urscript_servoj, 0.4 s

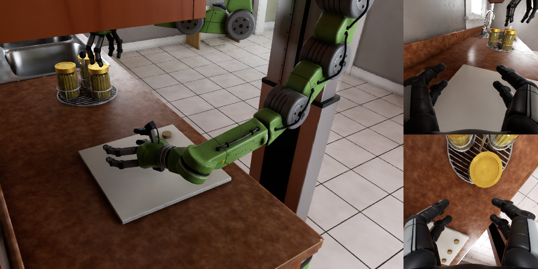R joints 37 -11 92 35 112 157 -127, 426 -458 1091, 0 -1 -100, -92 -38 0, 78, tips 19 -47 146, 18 47 147, -18 47 147, -18 -47 147. L joints -3 8 27 49 104 -87 23, 587 -68 992, 22 -95 -21, -97 -22 0, 94, tips 18 55 146, 18 -55 146, -18 -55 147, -18 55 147. Torso joints 808. Base. Camera 985 682 1555, -57 -63 -53, -76 65 4
servoj([0.6469, -0.1888, 1.6073, 0.6142, 1.9588, 2.7347, -2.2206]) # right
rq_move(97) # right
set_thumb([0.019, -0.047, 0.146]) # right
set_index([0.018, 0.047, 0.147]) # right
set_middle([-0.018, 0.047, 0.147]) # right
set_ring([-0.018, -0.047, 0.147]) # right
servoj([-0.0587, 0.1469, 0.4732, 0.8524, 1.8233, -1.5140, 0.3991]) # left
rq_move(65) # left
set_thumb([0.018, 0.055, 0.146]) # left
set_index([0.018, -0.055, 0.146]) # left
set_middle([-0.018, -0.055, 0.147]) # left
set_ring([-0.018, 0.055, 0.147]) # left
set_torso([0.808])
set_base([0.000, 0.000, 0.0000])

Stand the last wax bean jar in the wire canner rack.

servoj([0.6406, -0.1938, 1.6248, 0.5992, 1.9462, 2.7527, -2.2283]) # right
rq_move(96) # right
set_thumb([0.018, -0.047, 0.146]) # right
set_index([0.018, 0.047, 0.146]) # right
set_middle([-0.018, 0.048, 0.147]) # right
set_ring([-0.018, -0.048, 0.147]) # right
servoj([-0.0584, 0.1444, 0.4760, 0.8564, 1.8225, -1.5148, 0.4040]) # left
rq_move(64) # left
set_thumb([0.018, 0.055, 0.147]) # left
set_index([0.018, -0.055, 0.147]) # left
set_middle([-0.018, -0.056, 0.147]) # left
